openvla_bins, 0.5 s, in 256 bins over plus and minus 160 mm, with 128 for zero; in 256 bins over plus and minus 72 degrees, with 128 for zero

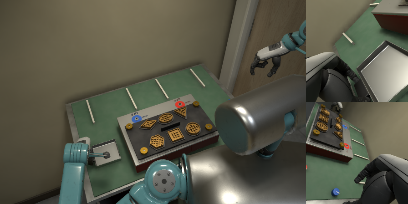R 424 -113 956, 4 68 73, -97 -14 18, 29, tips 15 16 124, 15 77 126, 6 43 74. L -246 215 957, 3 68 73, 32 69 -65, 20, tips 15 -21 124, 14 -69 125, 7 -44 71. Base. Camera 1683, -3 -68 -73

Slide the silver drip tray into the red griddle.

128 128 128 128 128 128 77 128 128 128 128 128 128 128 128 128 126 92 90 128 134 136 13 128 127 127 129 129 127 128 128 125 128 128 128
